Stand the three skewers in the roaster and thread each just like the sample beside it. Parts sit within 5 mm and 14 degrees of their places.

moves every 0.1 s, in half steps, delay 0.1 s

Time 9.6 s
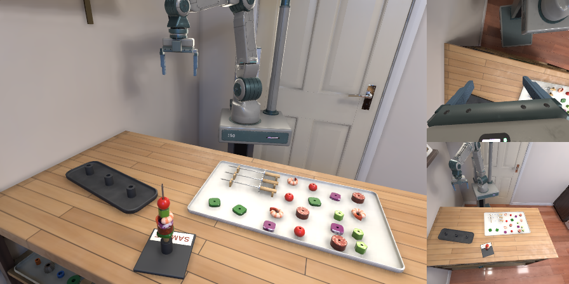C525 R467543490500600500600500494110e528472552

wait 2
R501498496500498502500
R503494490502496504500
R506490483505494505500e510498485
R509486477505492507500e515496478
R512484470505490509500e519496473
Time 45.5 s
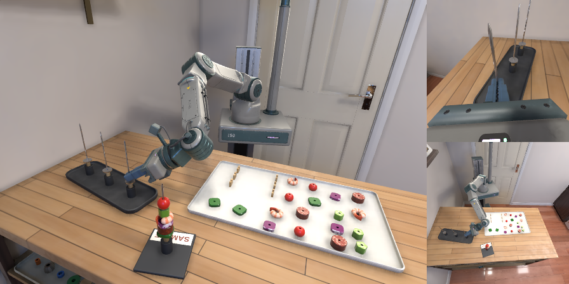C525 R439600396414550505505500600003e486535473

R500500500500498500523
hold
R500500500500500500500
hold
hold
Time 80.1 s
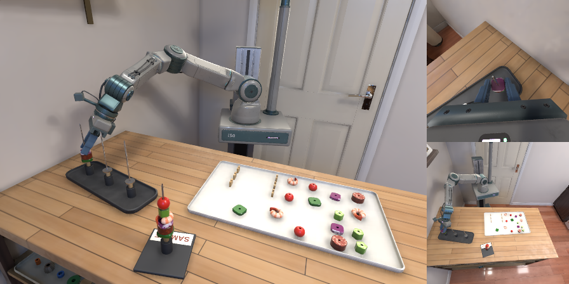C525 R396594423449582474454500589032e456532520

hold
R500500500500500500513
hold
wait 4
R511498505
R527496509e500488516
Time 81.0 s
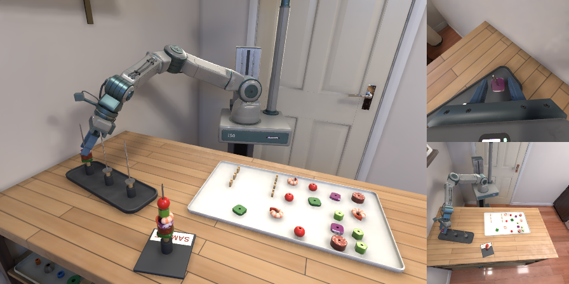C525 R396594423449582474454500589045e456532520

R556492509e505476522
R579494506e510466519
R600496494500496500500e515462510
R611500484500492500500e516466502
R614504474500480500500e514474498
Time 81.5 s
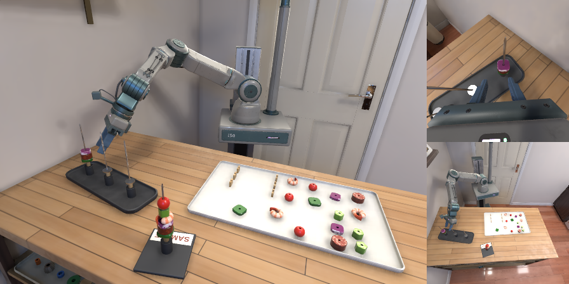C525 R414593424449582473453500588045e458524525

R615506466502470498500e510482497
R612508460502462498500e507490493
R611510456500460500500e504496487
R611510454500460500500e504500483
R613508454500460500500e504504479
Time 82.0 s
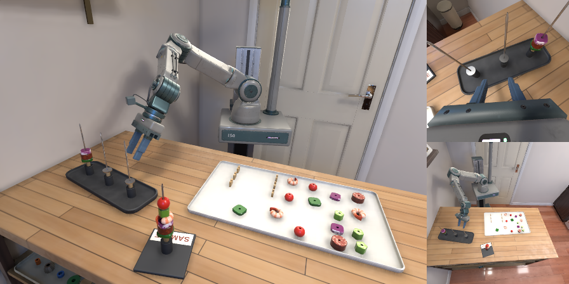C525 R440595416457582461433500574045e460521523

R611510456500460498500e503508475
R611512456500460498500e505508471
R611510456500460500500e506510467
R611510456500458500500e506514463
R612510458500458500500e507514461
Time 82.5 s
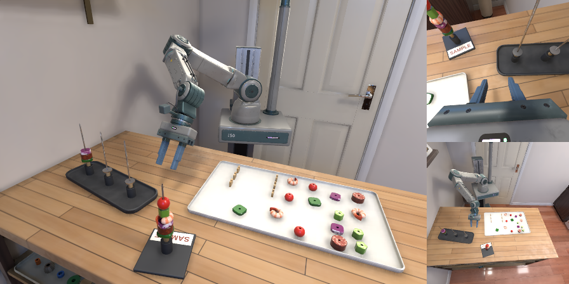C525 R468597405473582449411500546045e462522516

R612508458500460498503e509516457
R614510458500460498500e510520452
R612510458500460500500e514522448
R612510460500460500500e515522446
R614510460500460500500e519526443
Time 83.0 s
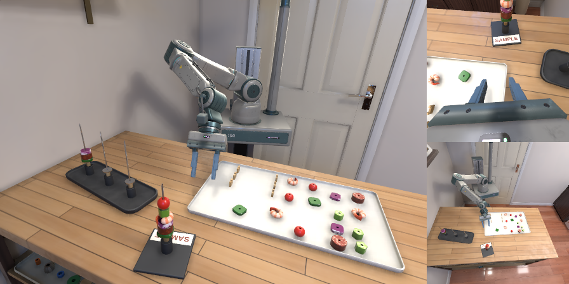C525 R500600394495582443400500508048e465528502

R612508460500460500500e521530441
R612510460500460500500
R612508462500460498500
R612510462500460498500e533534438
R605508465500468500500e537534439
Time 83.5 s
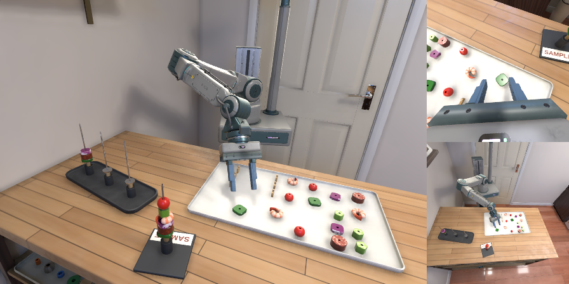C525 R526602385513582444403500477048e471533489

R591508469500476500500e538528445
R568506478e533514460
R540504485
R517500494498500500500
R506498497
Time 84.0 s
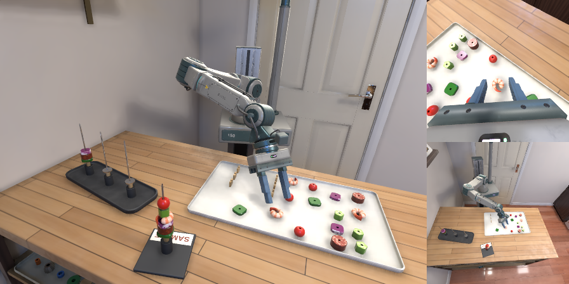C525 R546604379523582448408500460048e479539477

hold
hold
R498510500
R498524500500500500497
R498538500
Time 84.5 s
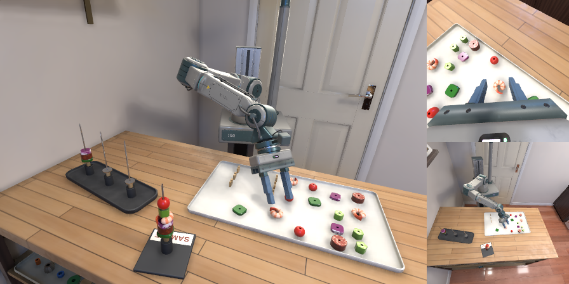C525 R547605378523582447408500460047e480539477

R498546500500500500497
R498542500e497528492
R500532500500500500497
R500516500
R500506500
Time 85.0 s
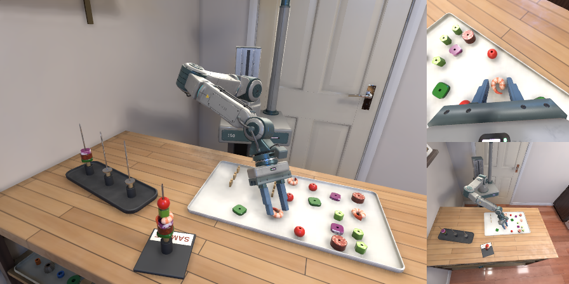C525 R546614378523582447408500460039e479544476

hold
R500500500500500500497
R500500500500500500496
hold
R500500500500500500497
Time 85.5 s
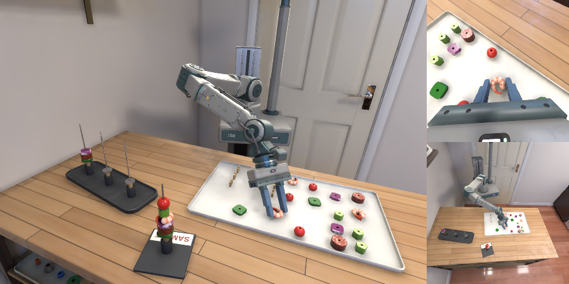C525 R546615378523582447408500460034e479544475

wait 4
R498486500
R496470502
R483444508
R466428516e478466535
R439422528500502500500e464464553
